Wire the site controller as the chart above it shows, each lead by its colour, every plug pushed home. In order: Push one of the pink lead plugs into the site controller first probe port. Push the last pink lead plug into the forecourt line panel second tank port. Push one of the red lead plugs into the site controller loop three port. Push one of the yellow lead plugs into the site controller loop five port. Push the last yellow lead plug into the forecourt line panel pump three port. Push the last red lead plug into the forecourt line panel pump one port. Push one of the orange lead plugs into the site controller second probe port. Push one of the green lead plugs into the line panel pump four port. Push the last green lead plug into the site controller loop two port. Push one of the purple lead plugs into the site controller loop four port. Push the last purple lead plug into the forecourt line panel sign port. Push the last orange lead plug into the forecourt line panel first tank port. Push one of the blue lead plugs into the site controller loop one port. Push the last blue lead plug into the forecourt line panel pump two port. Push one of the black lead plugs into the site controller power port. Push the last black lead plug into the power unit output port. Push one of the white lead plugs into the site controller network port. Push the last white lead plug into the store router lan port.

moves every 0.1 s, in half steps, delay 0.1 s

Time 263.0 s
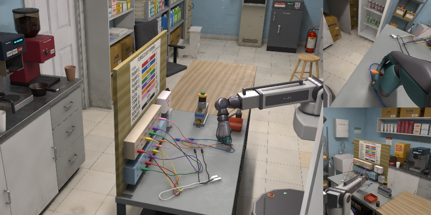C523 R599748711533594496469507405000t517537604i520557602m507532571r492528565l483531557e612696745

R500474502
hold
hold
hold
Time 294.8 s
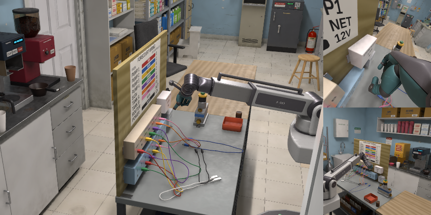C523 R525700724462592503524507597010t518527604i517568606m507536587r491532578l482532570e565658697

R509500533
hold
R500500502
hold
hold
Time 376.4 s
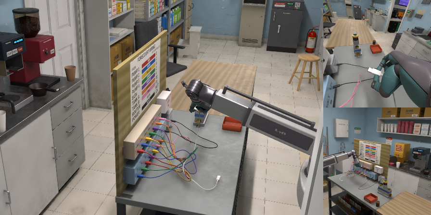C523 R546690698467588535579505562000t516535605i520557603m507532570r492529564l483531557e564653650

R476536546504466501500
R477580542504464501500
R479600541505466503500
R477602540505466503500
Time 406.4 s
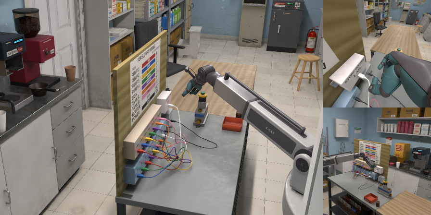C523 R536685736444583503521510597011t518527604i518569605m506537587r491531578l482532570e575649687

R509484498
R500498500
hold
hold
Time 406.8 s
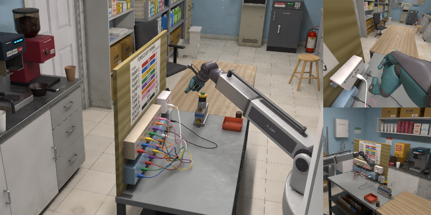C523 R537682736444583503521510597011t518527604i518569605m506537587r491531578l482532570e576647687

hold
hold
hold
hold
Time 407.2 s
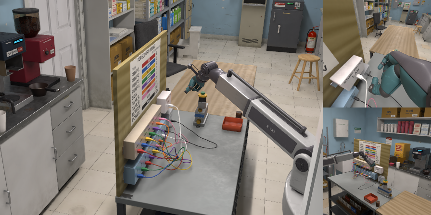C523 R537683736444583503521510597011t518527604i518569605m506537587r491531578l482532570e576647687

hold
hold
hold
hold
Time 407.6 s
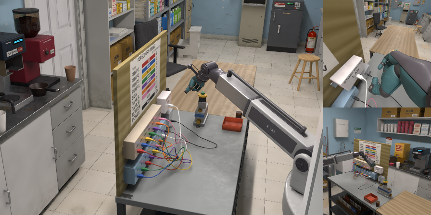C523 R537683736444583503521510597011t518527604i518569605m506537587r491531578l482532570e576647687

done
